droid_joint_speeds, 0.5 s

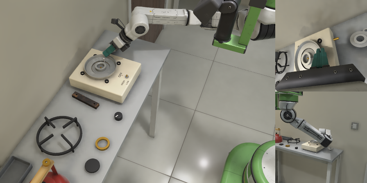R joints 56 55 -81 88 -126 52 34, 950 20 100, 62 32 -72, 3 -92 -38, 2. Torso joints 516. Base. Camera 402 950 1109, 24 -59 -77, -92 -39 1

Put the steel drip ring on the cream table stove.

[0.00, -0.02, -0.01, -0.03, 0.01, -0.03, -0.02, 1.00, 0.000, 0.000, 0.000, 0.000]
